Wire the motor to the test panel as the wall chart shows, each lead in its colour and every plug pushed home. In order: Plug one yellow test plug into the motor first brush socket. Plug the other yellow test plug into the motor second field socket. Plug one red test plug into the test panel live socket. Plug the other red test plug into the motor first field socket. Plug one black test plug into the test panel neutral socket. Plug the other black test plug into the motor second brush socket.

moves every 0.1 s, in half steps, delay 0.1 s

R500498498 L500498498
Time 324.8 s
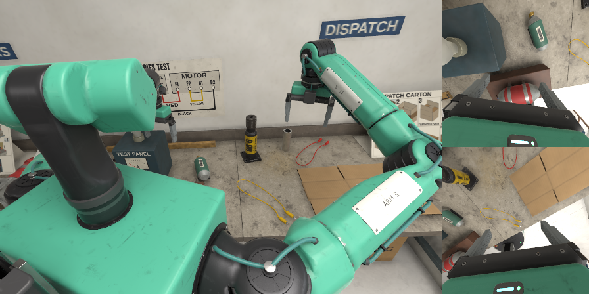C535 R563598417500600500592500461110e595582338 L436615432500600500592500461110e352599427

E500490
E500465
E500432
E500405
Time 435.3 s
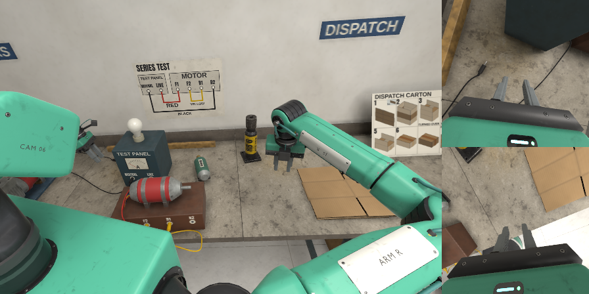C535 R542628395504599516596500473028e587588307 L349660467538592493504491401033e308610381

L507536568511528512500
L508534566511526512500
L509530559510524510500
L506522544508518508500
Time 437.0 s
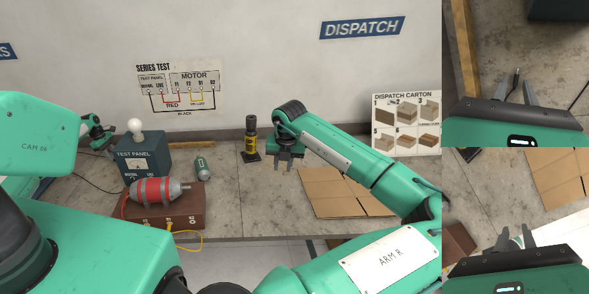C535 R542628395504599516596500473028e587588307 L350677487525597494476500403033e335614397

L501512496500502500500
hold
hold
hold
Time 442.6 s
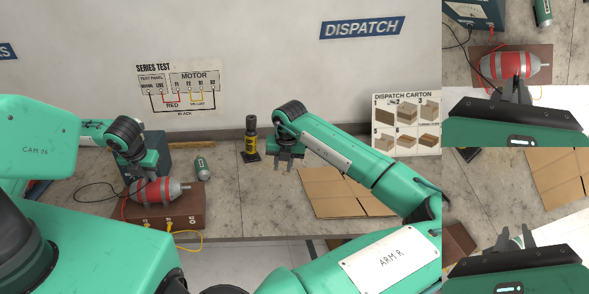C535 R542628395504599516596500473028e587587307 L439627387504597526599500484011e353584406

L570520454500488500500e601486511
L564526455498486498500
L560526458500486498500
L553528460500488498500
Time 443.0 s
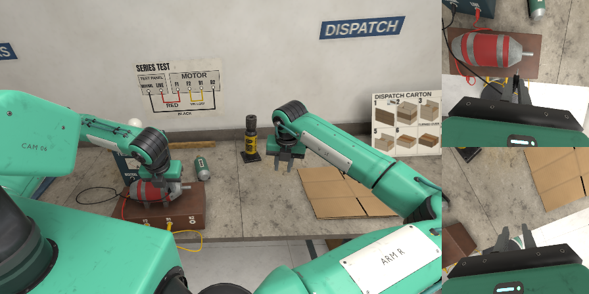C535 R542628395504599516596500473028e587587307 L454632378501597525600500495011e374583408

L543532464500488500500
L532540468500490500500
L524548470
L517554474
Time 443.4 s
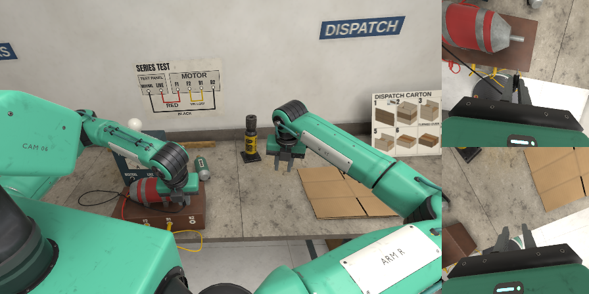C535 R542628395504599516596500473028e587587307 L463640371499597526600500502011e387588407

L509556476
L504548481
L501534487
L499516494e502504500
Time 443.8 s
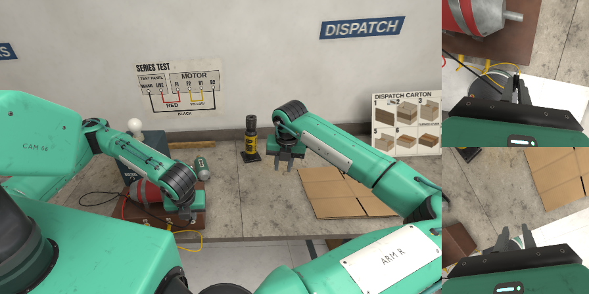C535 R542628395504599516596500473028e587587307 L466651367499597526600500502011e391594406

hold
hold
hold
hold
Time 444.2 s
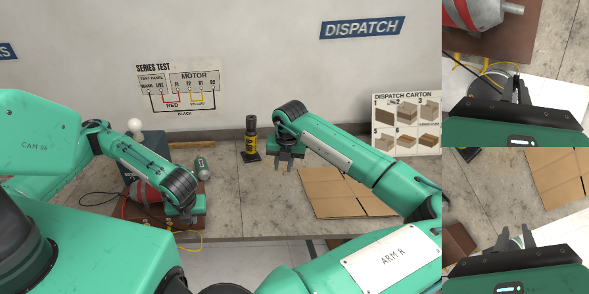C535 R542628395504599516596500473028e587587307 L466653366499597526600500502011e391594406

hold
hold
L496498499
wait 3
L498504498
L496510499
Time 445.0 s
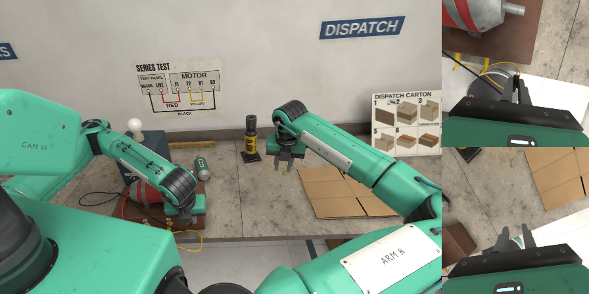C535 R542628395504599516596500473028e587587307 L466653366499597526600500502011e391594406

L494516499500498500500
L492520502
L492528502
L492532502
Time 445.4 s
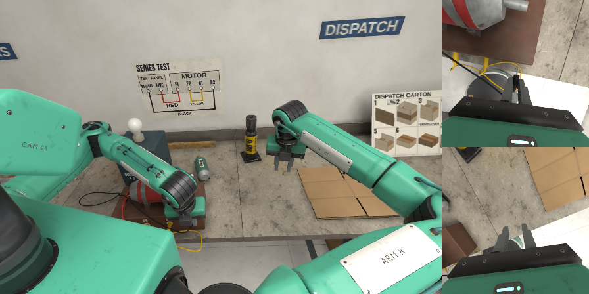C535 R542628395504599516596500473028e587587307 L465657367499597526600500503011e390597407

L492534502
L492532502
L495530503
L497526505
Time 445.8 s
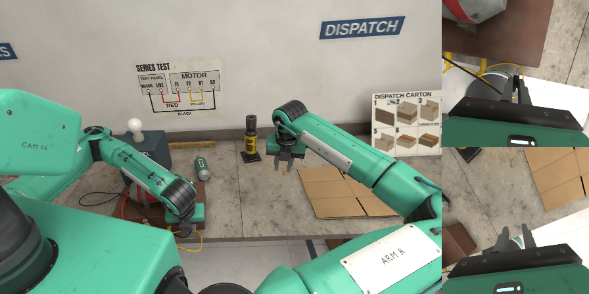C535 R542628395504599516596500473028e587587307 L463664367499597526600500503011e389601406

L499520506
L499512504
hold
L498500498
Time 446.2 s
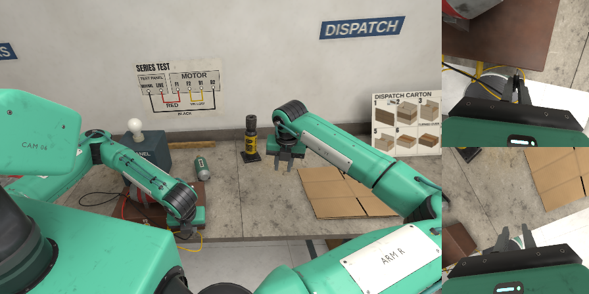C535 R542628395504599516596500473028e587587307 L463668369499597526600500503011e388603406

hold
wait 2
L498500502
L499500504502500498500
L499500504
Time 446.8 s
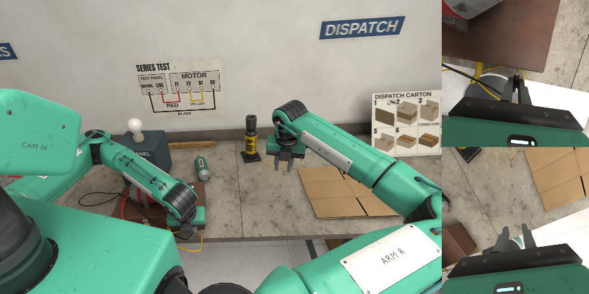C535 R542628395504599516596500473028e587587307 L464668369499597526600500503011e388603406

L498500502
L499500504
L497498505
L497498507
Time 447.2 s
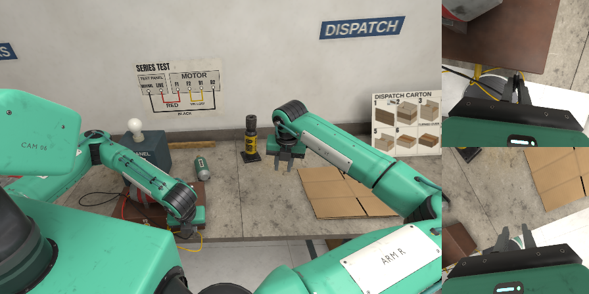C535 R542628395504599516596500473028e587587307 L464669370500597526600500503011e387603406

L497500507
L499500506
L499500506
L499500506
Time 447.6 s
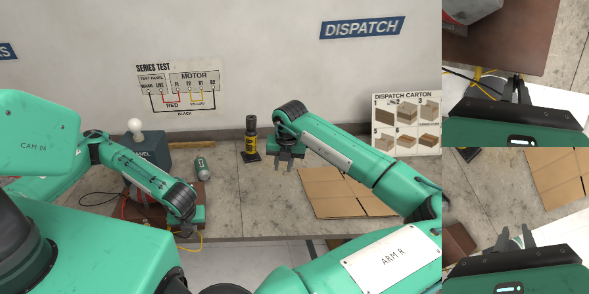C535 R542628395504599516596500473028e587587307 L464668371500597526600500503011e387603406

hold
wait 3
L499500506
L498500509
L498500511
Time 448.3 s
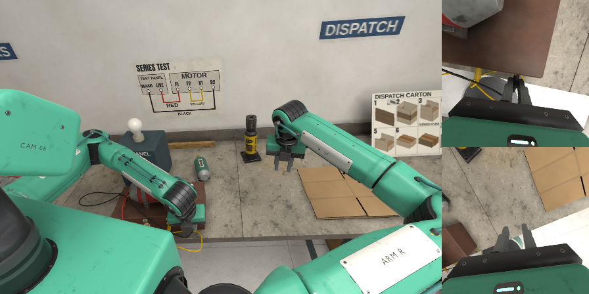C535 R542628395504599516596500473028e587587307 L463668371500597526600500503011e386603407

L499500513
L500500516
L500500518e496490501
L500500516
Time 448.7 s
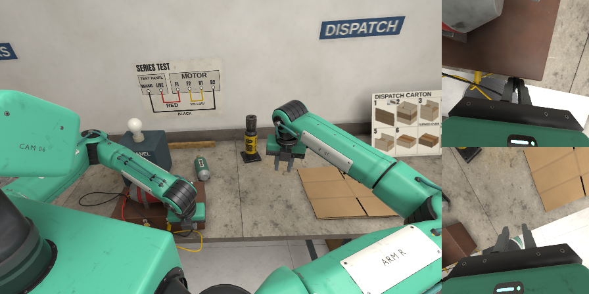C535 R542628395504599516596500473028e587587307 L463668373500597525600500503011e385603407

L500500516
hold
hold
hold
hold
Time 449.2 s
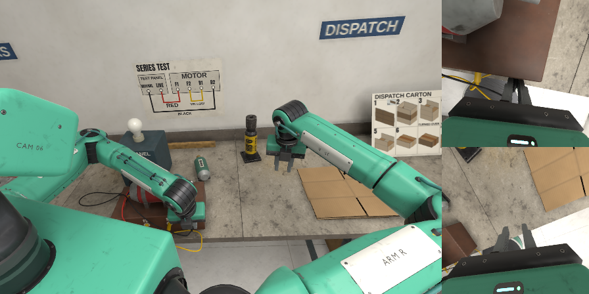C535 R542628394504599516596500473028e587587307 L463668373500597524600500503011e385602407

hold
L499500513
L498500509
L498500502
L498500498
hold
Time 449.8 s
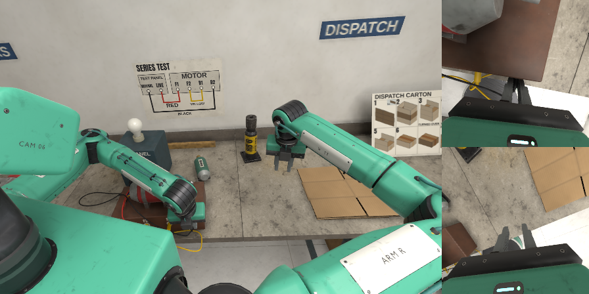C535 R542628395504599516596500473028e587587307 L463668373500597526600499503011e385602407

L498500498
hold
hold
hold
L498500498500500500522
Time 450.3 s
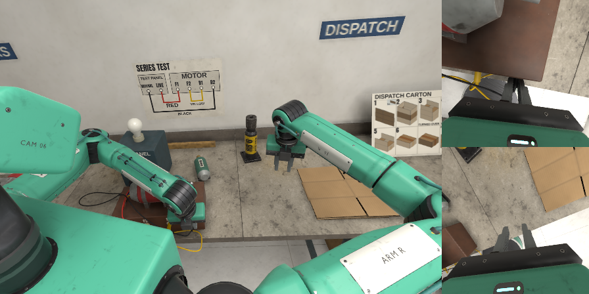C535 R542628395504599516596500473028e587587307 L463668373500596526600499503011e386602407

hold
hold
hold
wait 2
L501488496
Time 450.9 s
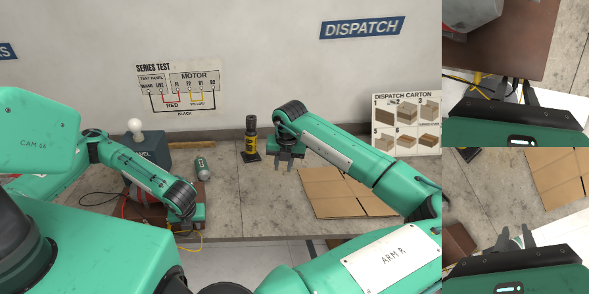C535 R542628395504599516596500473028e587587307 L463669373500596526600499503033e386602407

L503474493
L502460489
L499452488
L495448485
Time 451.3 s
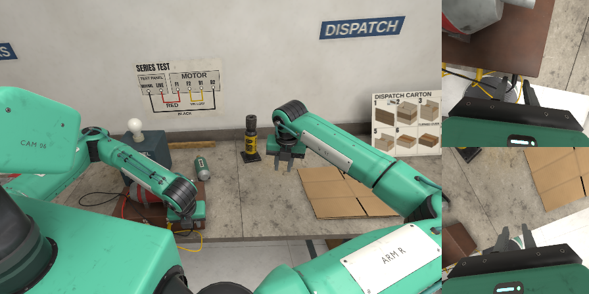C535 R542628395504599516596500473028e587587307 L464663371500596526600499503033e387599407

L490448484
L484454483e497468503
L474460485
L459464489
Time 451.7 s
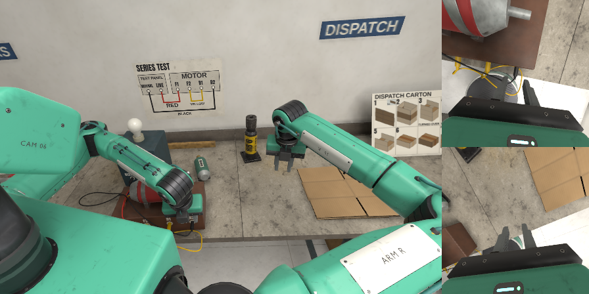C535 R542628395504599516596500473028e587587307 L462653368500596526600499503033e386593407

L445468492
L439478495
L440484497
L451490499
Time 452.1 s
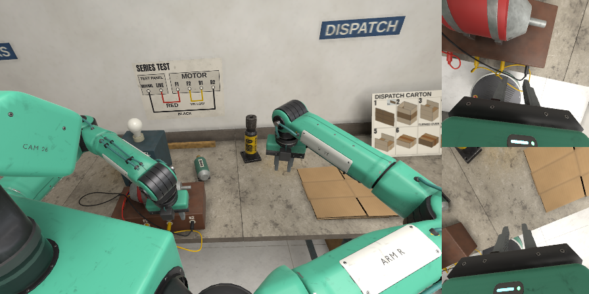C535 R542628395504599516596500473028e587587307 L451647366500596526600499503033e376590408

L461494498
L477498499
hold
hold
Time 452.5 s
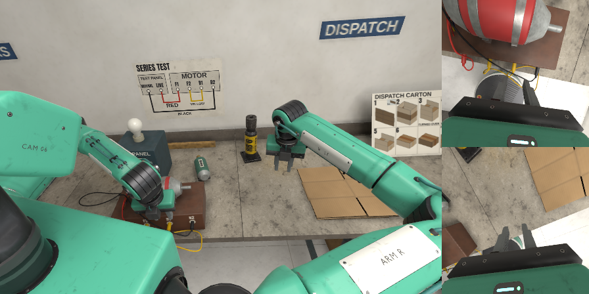C535 R542628395504599516596500473028e587587307 L445646366500596526600499503033e371590408

hold
hold
R498498498500500500510 L493488506500500500509
R498498498500500500519 L487474513500502500518
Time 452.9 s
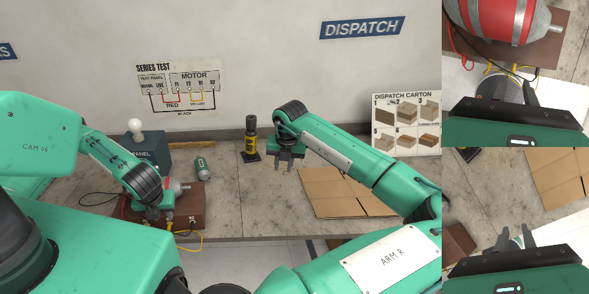C535 R542628395504599516596500473028e587587307 L445646366500597526600500503037e371589408

L480458521498504500500
R496496499500500500510 L475446526498504500509
L466440534498504500500
R498498498500500500510 L459438538496504501509
